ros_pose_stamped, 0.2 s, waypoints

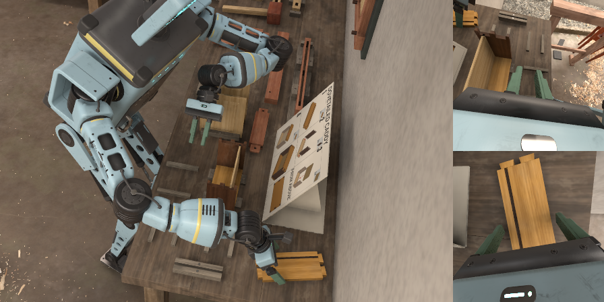R 705 -236 25, 42 29 -86, 57 -82 0, 106. L 324 -69 174, 22 -72 -66, -96 -27 -2, 26. Base. Camera 922 -1119 1391, -30 63 -72, 87 49 7
right_pose: {position: {x: 0.7047, y: -0.2355, z: 0.0254}, orientation: {x: -0.920, y: -0.290, z: -0.252, w: 0.078}}
right_gripper: {position: 0.1056}
left_pose: {position: {x: 0.3237, y: -0.0689, z: 0.1740}, orientation: {x: 0.724, y: -0.552, z: 0.335, w: 0.244}}
left_gripper: {position: 0.0261}
base: {forward: 0.0000, left: 0.0000, turn_left: 0.000}

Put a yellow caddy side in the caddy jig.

right_pose: {position: {x: 0.7047, y: -0.2355, z: 0.0164}, orientation: {x: -0.920, y: -0.290, z: -0.252, w: 0.077}}
left_pose: {position: {x: 0.3237, y: -0.0691, z: 0.1741}, orientation: {x: 0.724, y: -0.552, z: 0.335, w: 0.244}}
base: {forward: -0.0001, left: 0.0000, turn_left: 0.000}
